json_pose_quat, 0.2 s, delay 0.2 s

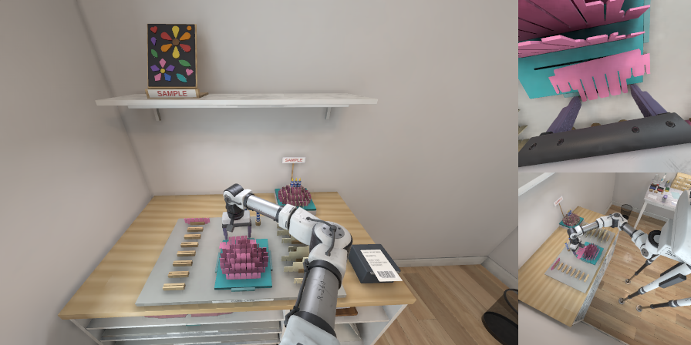R 793 71 39, 0 0 -100, -7 100 0, 90. Base. Camera 261 -3 654, 87 -3 -49, -4 -100 0
{"arm": {"position": [0.793, 0.071, 0.039], "rotation": [0.000, 0.034, -0.999, 0.000], "gripper": 0.090}, "base": [0.000, 0.000, 0.000]}

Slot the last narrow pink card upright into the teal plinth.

{"arm": {"gripper": 0.077}}
